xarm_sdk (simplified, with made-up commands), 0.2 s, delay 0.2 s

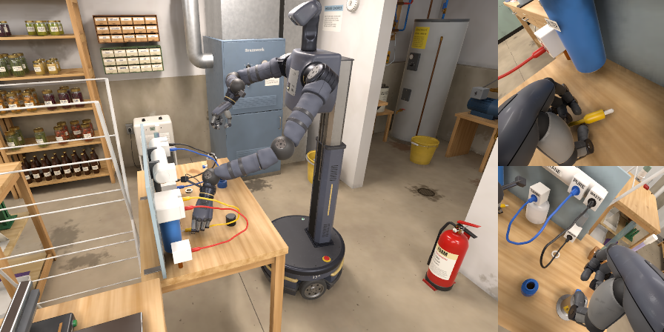R 469 5 271, -3 13 -99, 97 23 0, 8, tips 18 30 106, 18 64 108, 6 43 74, -10 41 66, -21 40 60. L 639 421 7, 28 0 -96, -17 -98 -5, 8, tips 18 -30 107, 18 -64 108, 6 -44 74, -10 -40 66, -22 -39 59. Base. Camera 595 1388 766, -16 -88 -45, -98 19 -1
right.set_servo_cartesian([468.6, 5.4, 271.2, -179.8, -8.0, 103.1])
right.set_gripper_position(71)
right.move_thumb(17.6, 30.3, 106.1)
right.move_index(17.7, 63.7, 107.6)
right.move_middle(6.2, 43.1, 74.0)
right.move_ring(-9.7, 40.5, 66.1)
right.move_little(-21.1, 39.6, 59.6)
left.set_servo_cartesian([639.3, 421.4, 7.2, -177.0, -16.1, -10.6])
left.set_gripper_position(75)
left.move_thumb(17.5, -30.2, 106.6)
left.move_index(17.6, -63.6, 107.9)
left.move_middle(6.1, -43.6, 74.2)
left.move_ring(-9.9, -40.3, 65.8)
left.move_little(-21.7, -38.8, 59.4)
base.move(0.0, 0.0, 0.0)

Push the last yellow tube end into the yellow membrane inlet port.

right.set_servo_cartesian([468.7, 5.3, 271.1, -179.8, -8.0, 103.1])
right.set_gripper_position(72)
right.move_thumb(17.5, 30.3, 106.1)
right.move_index(17.6, 63.3, 107.6)
right.move_middle(6.6, 43.5, 73.5)
right.move_ring(-9.8, 40.7, 65.3)
right.move_little(-20.9, 39.6, 59.7)
left.set_servo_cartesian([639.1, 421.4, 6.3, -176.9, -16.1, -10.6])
left.set_gripper_position(41)
left.move_thumb(17.5, -34.2, 106.6)
left.move_index(18.6, -59.6, 107.9)
left.move_middle(6.1, -43.7, 74.4)
left.move_ring(-9.9, -40.3, 66.0)
left.move_little(-21.4, -38.8, 59.3)
